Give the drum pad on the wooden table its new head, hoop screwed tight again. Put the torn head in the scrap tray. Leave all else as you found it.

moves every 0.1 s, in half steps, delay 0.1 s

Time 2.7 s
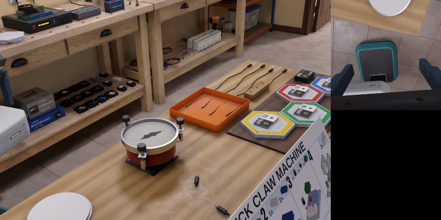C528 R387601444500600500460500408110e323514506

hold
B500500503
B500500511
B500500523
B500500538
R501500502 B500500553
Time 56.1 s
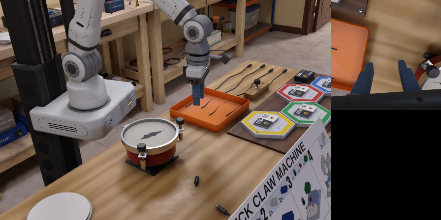C528 R517631502500600501459501409041e450521541

R439500429498538501500
R445498434500534500500
R454500444500530500500
R470500467498518501500
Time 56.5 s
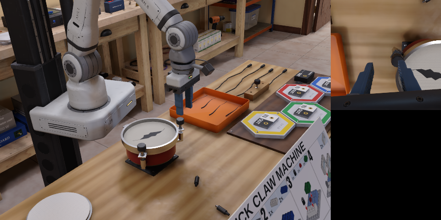C528 R505631489501600501438501422041e445520537

hold
hold
hold
R500518500
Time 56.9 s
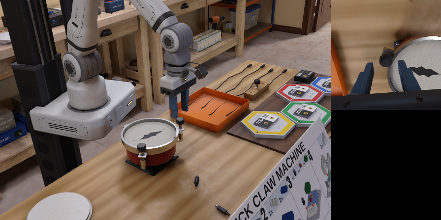C528 R504631487500600500435500424041e445520537

R501534502
R502540501
R502532499
R500518500
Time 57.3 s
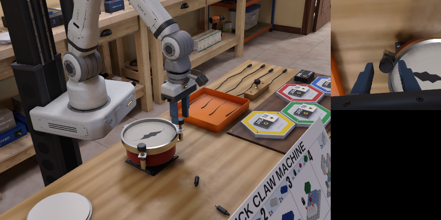C528 R504638487500600500436500424041e448521534

hold
hold
R498500501501500502460
hold
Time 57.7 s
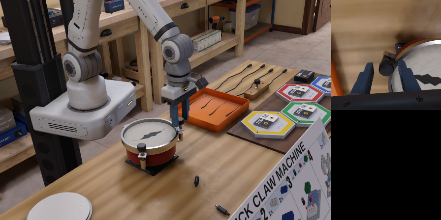C528 R504638487500600500435500424040e449522534

R500500500
hold
hold
hold
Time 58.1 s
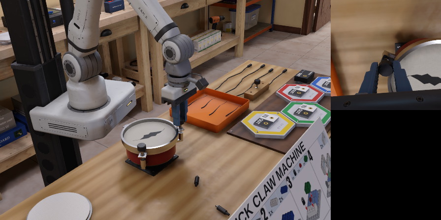C528 R504639487499600500436499424024e449522534

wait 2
R500498500501460498500
R502498499501418498500
R502498499500398500500
R502498499500396500500
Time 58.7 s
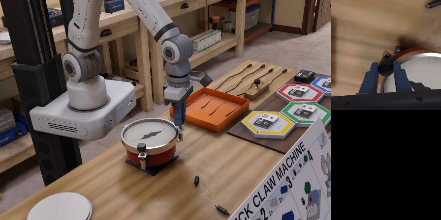C528 R504639487500600500475500403024e449522534

R502498499500396500500
R502498499500396500500
R500498500502396499500
R501498502502396499500
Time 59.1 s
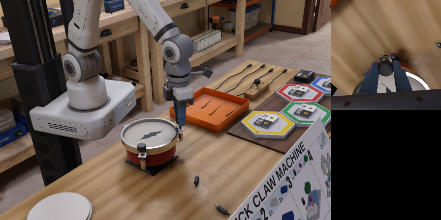C528 R504639487500600500547500412024e449522534

R501498502500398500500
R501498502502398499500
R501498502502396499500
R501498502502396499500
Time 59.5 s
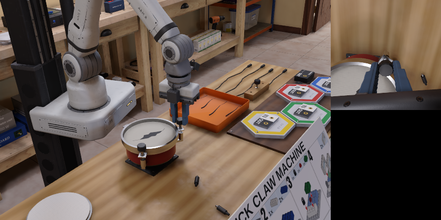C528 R504639487500600500594500465024e449522534

R501498502500396500500
R501498502500398500500
R501498502502398499500
R501498502502404499510
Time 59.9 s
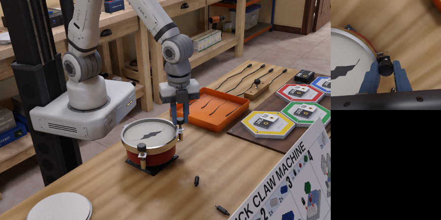C528 R504639487500600500593500537024e449522534

R501498502500436500508
hold
hold
R499500498502508499500
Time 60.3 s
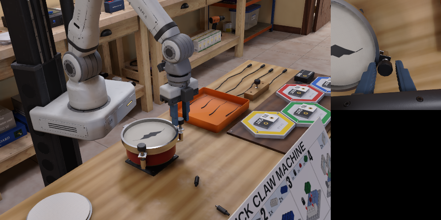C528 R504638487500600500579500561032e449522534

R499500498500546500500
R500500500500590500500
R501500502500614500500
R500498500500618500500
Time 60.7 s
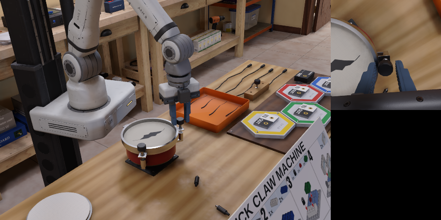C528 R504638487500600500599500514032e449522534

R500500500500618500500
R500500500500618500500
R498500501500618500500
R498498501501618502500
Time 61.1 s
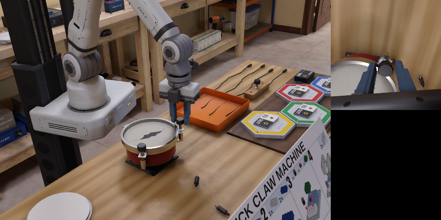C528 R504638487500600500577500436032e448522534

R500500500501618502500
R502500499500616500500
R500500500500616500500
R498498501500618500500
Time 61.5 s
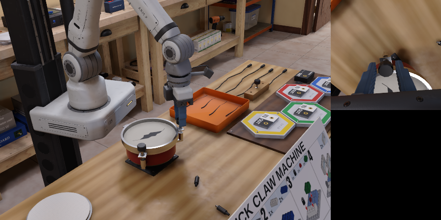C528 R504638487500600500505500400032e449522534

R500500500500618500500
R500500500498618501500
R500500500500618500500
R500500500500618500500
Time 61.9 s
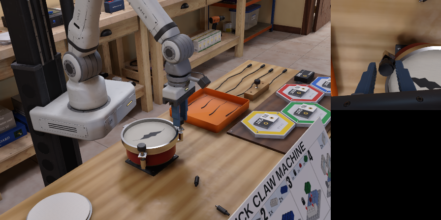C528 R504638487500600500429500430032e449522534

R500500500500618500500
R500500500500618500500
R500498500500618500500
R500498500500618500500
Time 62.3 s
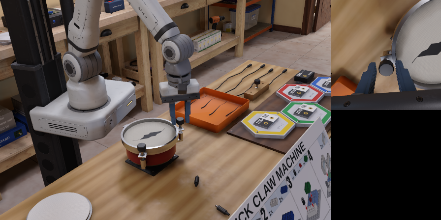C528 R504638487500600500400500506032e449522534

R500500500500618500500
R500500500500618500500
R500500500500618500500
R500500500500618500500
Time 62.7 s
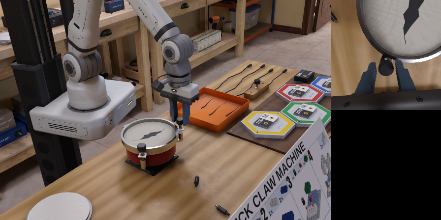C528 R504638487500600500438500578032e449522534

R500500500500618500500
R500500500500618500500
R500498500498618501500
R500498500498610501500
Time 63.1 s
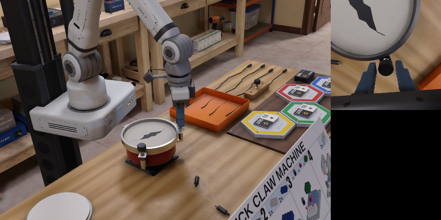C528 R504638487500600500516500599032e449522534

R500500500500570500500
R500500500500528500500
hold
R498500501500500500468
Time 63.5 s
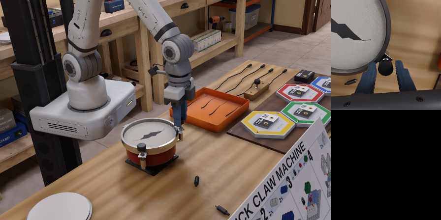C528 R504638487500600500546500589032e449522534

R498500501
hold
hold
hold
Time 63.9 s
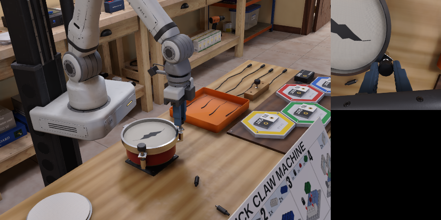C528 R504638487500600500546500589024e449522534

hold
R500498500500454500500
R500498500500408500500
R500498500500384500500
R500498500500382500500
